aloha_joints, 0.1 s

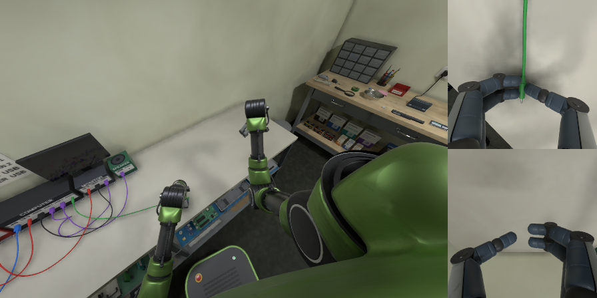R joints 16 24 117 -21 -102 -135, 584 -380 1045, 27 12 -96, -39 92 0, 16, tips 0 -17 130, 12 16 130, -12 16 130. L joints -31 -4 118 -12 -73 -163, 450 30 849, 4 -1 -100, 97 -23 4, 4, tips 0 11 128, 12 -10 130, -12 -10 130. Torso joints 600. Base. Head -24 50. Camera 104 -33 1601, 58 -26 -77, -41 -91 0
[-0.536, -0.075, 2.067, -0.215, -1.282, -2.849, 0.03, 0.000, 0.011, 0.128, 0.012, -0.010, 0.130, -0.012, -0.010, 0.130, 0.281, 0.423, 2.049, -0.374, -1.789, -2.352, 0.13, 0.000, -0.017, 0.130, 0.012, 0.016, 0.130, -0.012, 0.016, 0.130, 0.600, 0.000, 0.000, 0.000, -0.420, 0.874]

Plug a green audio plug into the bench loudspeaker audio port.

[-0.537, -0.073, 2.072, -0.215, -1.288, -2.850, 0.00, 0.000, 0.008, 0.127, 0.012, -0.008, 0.129, -0.012, -0.009, 0.129, 0.282, 0.423, 2.049, -0.374, -1.789, -2.352, 0.12, 0.000, -0.017, 0.130, 0.012, 0.017, 0.130, -0.012, 0.015, 0.130, 0.600, 0.000, 0.000, 0.000, -0.420, 0.874]
